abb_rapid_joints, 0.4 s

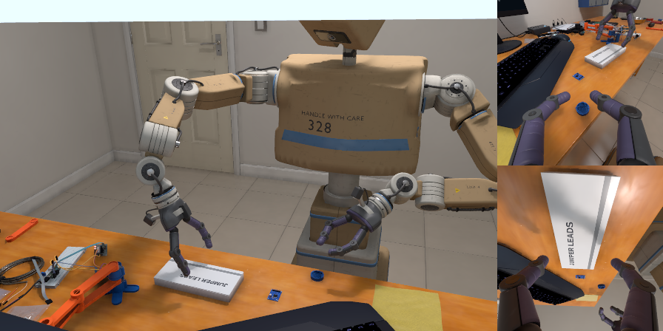R joints 102 30 -119 56 -57 41 -53, 522 -271 73, 2 43 -90, -100 2 -1, 99, tips 0 -58 146, 0 57 147. L joints 41 37 -78 125 3 -46 140, 409 21 86, 64 -64 -42, -71 -71 0, 30, tips 0 23 146, 0 -23 147. Torso joints 399. Camera 1277 153 672, -86 -32 -40, -34 94 -4
T_ROB_R: MoveAbsJ [101.7,30.0,-119.3,56.0,-56.6,40.9,-53.4], vmax, fine, tool0;
T_ROB_R: g_MoveTo 98.9;
T_ROB_R: Set_thumb [0.0,-58.2,145.9];
T_ROB_R: Set_index [0.0,57.3,146.6];
T_ROB_L: MoveAbsJ [41.5,37.1,-77.5,125.1,2.8,-46.3,140.3], vmax, fine, tool0;
T_ROB_L: g_MoveTo 30.2;
T_ROB_L: Set_thumb [0.0,23.5,146.1];
T_ROB_L: Set_index [0.0,-23.3,146.9];
Set_torso [399.0];

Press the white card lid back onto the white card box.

T_ROB_R: MoveAbsJ [109.4,40.4,-113.0,75.6,-63.4,34.6,-47.5], vmax, fine, tool0;
T_ROB_R: g_MoveTo 100.7;
T_ROB_R: Set_thumb [0.0,-59.1,145.7];
T_ROB_R: Set_index [0.0,57.8,146.4];
T_ROB_L: MoveAbsJ [41.5,37.0,-77.5,125.0,2.7,-46.4,140.4], vmax, fine, tool0;
T_ROB_L: g_MoveTo 30.0;
T_ROB_L: Set_thumb [0.0,23.8,146.5];
T_ROB_L: Set_index [0.0,-23.1,146.9];
